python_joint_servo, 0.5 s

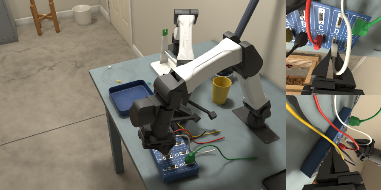R joints 63 45 89 -16 111 72, 371 259 44, 70 58 -43, -1 61 80, 0. L joints -4 29 77 63 89 -9, 464 329 76, 19 -1 -98, 10 100 1, 14. Camera 737 820 767, -29 -72 -63, -92 40 -2
right.servo_j([1.096, 0.777, 1.546, -0.277, 1.933, 1.257])
right.gripper.move(0.000)
left.servo_j([-0.064, 0.512, 1.341, 1.098, 1.545, -0.162])
left.gripper.move(0.014)

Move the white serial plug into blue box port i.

left.servo_j([-0.061, 0.538, 1.313, 1.147, 1.554, -0.161])
left.gripper.move(0.004)
